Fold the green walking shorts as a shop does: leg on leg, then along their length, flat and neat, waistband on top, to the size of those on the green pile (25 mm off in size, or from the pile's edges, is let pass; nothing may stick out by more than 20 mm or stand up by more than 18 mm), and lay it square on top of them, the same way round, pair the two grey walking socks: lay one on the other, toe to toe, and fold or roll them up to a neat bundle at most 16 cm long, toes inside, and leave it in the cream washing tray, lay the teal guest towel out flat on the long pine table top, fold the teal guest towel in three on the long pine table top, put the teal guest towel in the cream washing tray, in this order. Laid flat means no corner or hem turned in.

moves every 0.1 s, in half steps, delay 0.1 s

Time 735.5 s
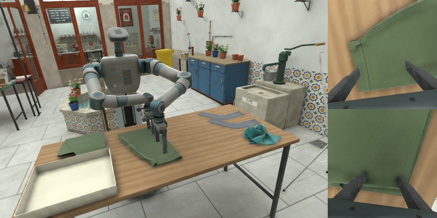C522 R464678573500600500456500590088e387597539 L485666500500600500465500594128e529581570

R502498502500504500500
R504498504500508500500
R506498505500512500500
R505498507498514500500
R507498507498514500500
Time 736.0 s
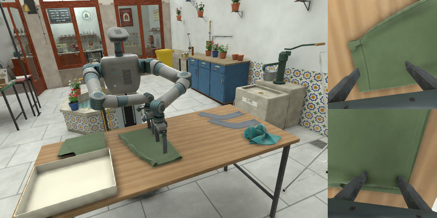C522 R464678573500600501459500591088e387597540 L485666500500600500465500594128e529581570

R507498507500514500500
R504500504500510500500
hold
hold
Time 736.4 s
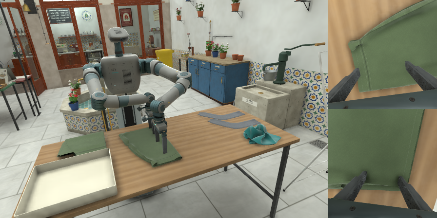C522 R466678574500600500466500594088e389598540 L485666500500600500465500594128e529581570

hold
R496484500 L500490504
R494472499 L502482504e500488498
R492460499 L504476504
R486458497500500500540 L505474507
